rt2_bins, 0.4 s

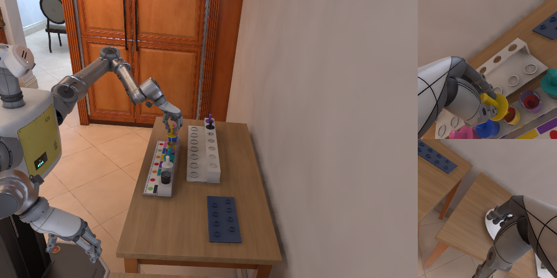R 406 -388 226, 0 0 -100, 100 0 0, 104, tips 9 -10 133, 25 112 135, 7 113 135, -11 113 131. L 542 371 175, 0 0 -100, -100 -7 0, 7, tips 16 -36 134, 26 -60 135, 7 -58 135, -11 -47 60. Base. Camera 728 -885 908, 0 86 -52, 99 6 10

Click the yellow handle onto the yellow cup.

0 128 128 128 128 128 128 0 128 128 128 128 128 128 128 128 128 128 128 128 128 128 98 129 127 128 255 128 128 128 128 128 128 128 128 128 128 128 128 128 128 128
